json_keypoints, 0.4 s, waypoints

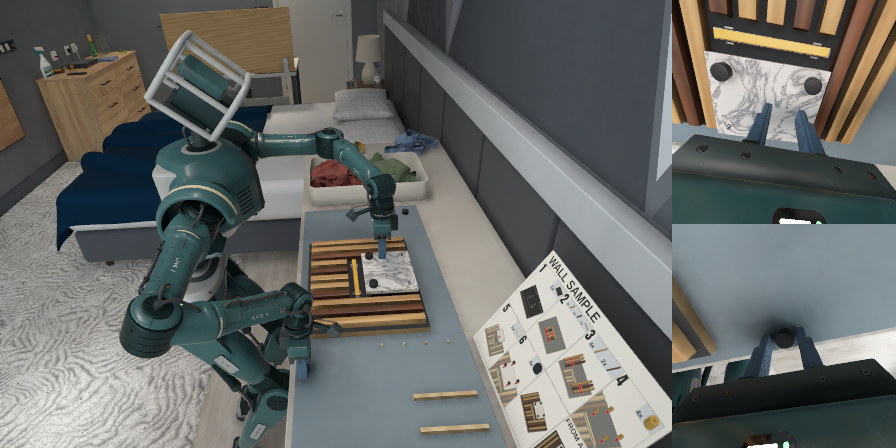R 265 -369 27, 0 0 -100, -1 -100 0, 34. L 491 -38 113, 1 0 -100, 8 100 0, 33. Base. Camera 358 -1075 858, 0 85 -53, 100 -4 -5
{"right": {"points": [264.6, -368.3, 146.7, 264.8, -341.4, 26.7, 264.6, -395.7, 26.8]}, "left": {"points": [490.4, -37.7, 232.7, 493.2, -11.4, 112.6, 488.9, -64.7, 112.7]}, "base": [0.0, 0.0, 0.000]}

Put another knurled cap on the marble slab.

{"right": {"points": [264.0, -369.7, 146.5, 264.6, -359.4, 26.5, 264.3, -379.3, 26.5]}, "left": {"points": [523.9, 41.2, 232.7, 513.8, 65.5, 112.6, 534.0, 16.0, 112.8]}, "base": [0.0, -0.1, 0.000]}
